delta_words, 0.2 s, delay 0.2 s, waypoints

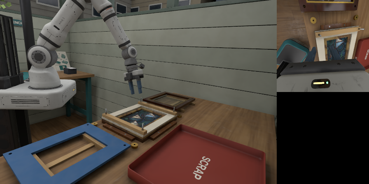R 1 236 889, 23 96 -18, 74 -29 -60, 48. Base. Camera 351, 1 26 97, 100 -5 0

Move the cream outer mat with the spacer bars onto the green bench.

R left 47 down 6 near 76 tipaway 10 tipleft 12 B500500500
